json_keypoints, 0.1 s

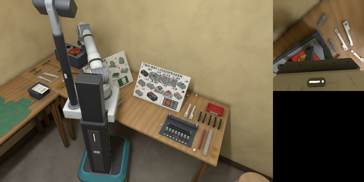R 702 313 944, -1 -1 -100, -79 -62 1, 31. Base. Camera -963 -294 2012, 73 3 -68, 8 -100 5
{"arm": {"points": [703.1, 313.8, 1064.4, 722.2, 328.5, 944.1, 682.1, 297.0, 944.7]}, "base": [0.0, 0.0, 0.000]}

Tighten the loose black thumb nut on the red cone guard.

{"arm": {"points": [695.3, 326.2, 1065.1, 714.4, 341.6, 944.8, 674.2, 309.9, 945.3]}, "base": [-0.1, 0.0, 0.000]}
